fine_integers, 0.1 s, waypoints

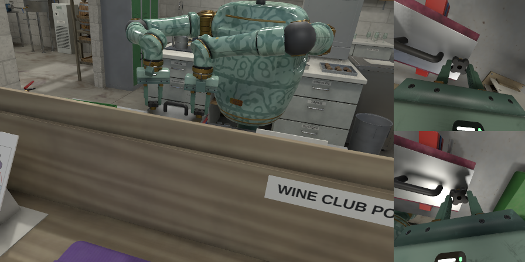R 465 -170 158, 0 0 -100, 77 -64 0, 36. L 405 -3 158, 0 0 -100, -52 85 0, 36. Base. Camera 1196 554 527, -74 -52 -42, -60 79 7
46467,-17012,15819,28452,13270,-83,3609,40533,-327,15757,-8456,30208,3,3615,0,0,0

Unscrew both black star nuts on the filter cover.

46802,-16835,15865,27401,15257,50,0,40409,-318,15888,-10499,29589,-208,2615,52,-6,2
